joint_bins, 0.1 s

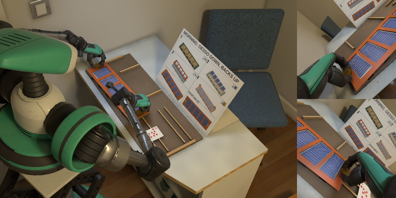R joints 40 25 -67 105 7 -84 73, 456 -21 823, 1 0 -100, 99 -11 1, 18, tips 15 29 124, 24 62 125, 6 63 125, -10 40 63, -21 39 57. L joints 75 65 -99 82 98 -27 -18, 541 346 824, 0 -1 -100, -89 46 -1, 19, tips 15 -30 124, 24 -64 125, 6 -64 125, -10 -40 63, -21 -39 56. Torso joints 299. Base. Camera -325 -750 2099, 51 44 -74, 66 -75 1

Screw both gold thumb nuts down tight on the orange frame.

128 128 128 127 128 129 128 10 128 128 128 128 128 128 128 128 128 128 128 128 128 128 127 127 127 128 127 129 128 127 10 128 126 126 128 129 127 128 129 127 128 128 128 128 128 127 128 128 128 128
